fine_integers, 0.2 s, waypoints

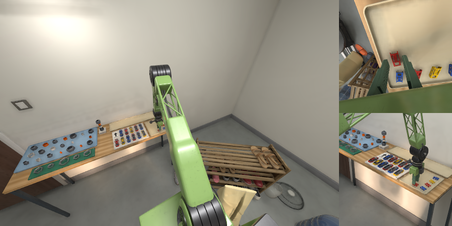R 859 -143 25, 0 0 -100, 100 7 0, 33. Base. Camera 17 156 931, 71 -36 -61, -45 -89 0
85861,-14294,2471,21335,22996,33,3316,0,0,0

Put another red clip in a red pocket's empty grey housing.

85841,-14410,1535,21336,22998,32,3316,0,0,0
